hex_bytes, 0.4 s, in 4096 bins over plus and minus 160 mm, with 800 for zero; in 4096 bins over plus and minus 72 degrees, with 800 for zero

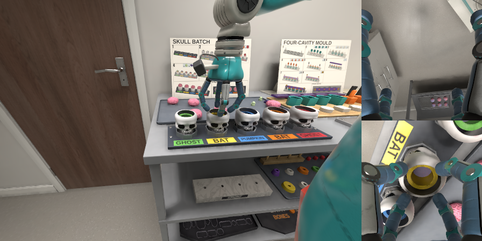R 106 129 310, 0 100 0, 14 0 99, 46, tips 0 -30 122, 30 0 123, 0 29 123, -30 0 123. L -489 -51 -96, 0 100 0, 75 0 66, 126, tips 0 73 123, 73 0 123, 0 -73 123, -73 0 123. Base. Head -41 29. Camera 214, 0 48 88, 100 0 0

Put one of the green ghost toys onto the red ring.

70D92F7537FF7FF82B9E180080080080080080080080C7FC7F480080D800800800800800800000800800800800800800800800800800800800800800800800800
